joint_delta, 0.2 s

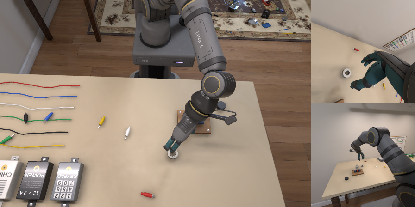R joints -23 36 -5 72 -36 60 79, 599 93 107, -2 -2 -100, 70 -71 0, 60, tips 13 3 105, 20 76 105, 5 76 105. Torso joints 470. Base. Camera 786 17 677, -48 0 -88, -4 100 2

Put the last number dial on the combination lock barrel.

R504568483485499460560500t500500500i500500500m500500500 B500500500
